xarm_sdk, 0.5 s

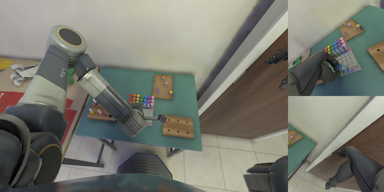R 452 -421 1210, 0 0 -100, 100 0 0, 96, tips 15 -12 123, 21 106 124, 4 106 125, -13 107 122, -28 104 102. L 333 60 944, -5 1 -100, -98 -17 5, 8, tips 14 -35 124, 24 -57 125, 6 -59 125, -10 -43 56, -22 -42 50. Base. Head 7 59. Camera 101 6 1548, 51 6 -86, 12 -99 0
right.set_servo_cartesian([451.8, -420.8, 1210.2, -179.9, -0.1, 90.0])
right.set_gripper_position(850)
right.move_thumb(14.9, -12.0, 123.1)
right.move_index(21.1, 105.6, 124.2)
right.move_middle(3.9, 106.3, 125.3)
right.move_ring(-12.5, 106.7, 121.6)
right.move_little(-28.1, 104.4, 102.2)
left.set_servo_cartesian([332.8, 60.0, 943.6, 177.1, 0.8, -80.1])
left.set_gripper_position(74)
left.move_thumb(14.4, -34.8, 124.1)
left.move_index(23.6, -57.0, 125.3)
left.move_middle(6.3, -59.3, 124.9)
left.move_ring(-9.7, -43.1, 55.7)
left.move_little(-22.0, -41.9, 50.4)
base.move(0.0, 0.0, 0.0)
head.move(6.8, 58.9)

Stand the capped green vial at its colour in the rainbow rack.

right.set_servo_cartesian([451.5, -420.7, 1210.3, -179.9, -0.1, 90.0])
left.set_servo_cartesian([332.1, 60.0, 943.3, 177.0, 0.8, -80.2])
left.set_gripper_position(150)
left.move_thumb(14.2, -29.9, 124.0)
left.move_index(24.1, -61.7, 125.3)
left.move_middle(6.2, -64.2, 125.0)
left.move_ring(-9.8, -43.3, 55.5)
left.move_little(-21.5, -41.5, 50.6)
base.move(-0.1, 0.0, 0.0)
